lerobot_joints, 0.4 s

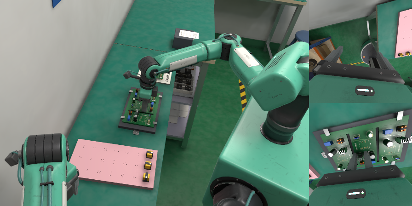R joints 86 52 -94 109 -95 84 36, 551 -254 35, 0 0 -100, 36 -93 0, 22. L joints 109 75 -90 122 104 -103 49, 440 376 223, 0 0 -100, 0 -100 0, 110. Torso joints 543. Camera 109 632 915, 31 -69 -65, -86 -49 11
{"right_j1.pos": 86.1, "right_j2.pos": 51.8, "right_j3.pos": -93.8, "right_j4.pos": 108.8, "right_j5.pos": -94.7, "right_j6.pos": 84.4, "right_j7.pos": 36.4, "right_grip.pos": 20, "left_j1.pos": 109.3, "left_j2.pos": 75.3, "left_j3.pos": -89.7, "left_j4.pos": 122.2, "left_j5.pos": 104.5, "left_j6.pos": -103.3, "left_j7.pos": 48.7, "left_grip.pos": 100, "t1.pos": 543.0}

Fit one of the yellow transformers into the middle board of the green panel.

{"right_j1.pos": 88.5, "right_j2.pos": 51.7, "right_j3.pos": -92.0, "right_j4.pos": 110.2, "right_j5.pos": -92.2, "right_j6.pos": 87.5, "right_j7.pos": 34.9, "right_grip.pos": 20, "left_j1.pos": 109.3, "left_j2.pos": 75.3, "left_j3.pos": -89.7, "left_j4.pos": 122.2, "left_j5.pos": 104.5, "left_j6.pos": -103.3, "left_j7.pos": 48.7, "left_grip.pos": 100, "t1.pos": 543.0}
